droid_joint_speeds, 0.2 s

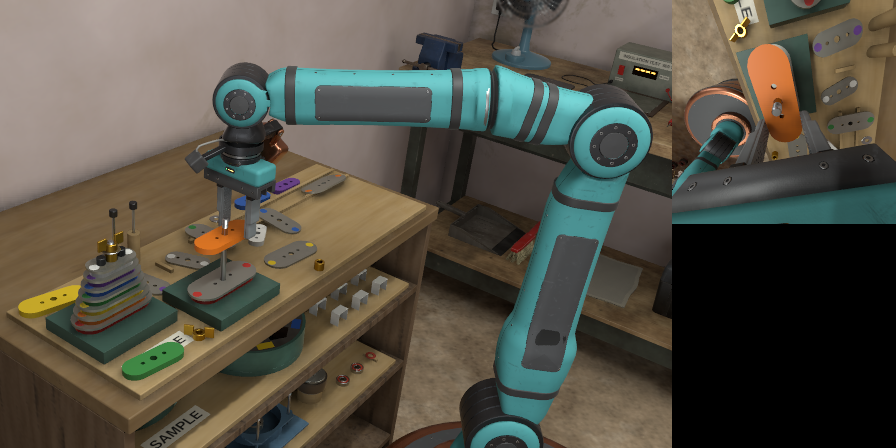R joints -38 -8 104 0 84 122, 463 314 142, 0 0 -100, 99 11 0, 44. Camera -362 1136 772, 53 -71 -47, -76 -64 10

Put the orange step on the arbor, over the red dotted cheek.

[0.00, 0.02, 0.28, 0.00, -0.30, 0.00, 0.69]
